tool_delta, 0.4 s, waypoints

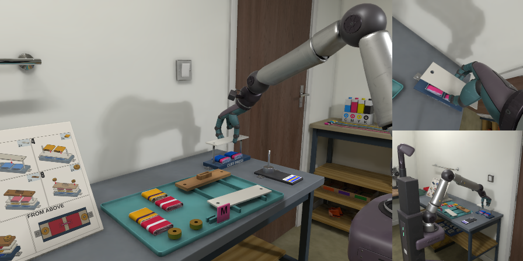R 116 262 1089, 0 100 0, -70 0 72, 49, tips 15 14 125, 23 78 125, 6 78 125, -10 43 56, -22 41 51. Base. Camera 355, 0 21 98, 100 0 0

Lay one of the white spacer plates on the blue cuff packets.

R500499507500500500485t502525495i499489498m500489497r500500500l501499501 B500500500
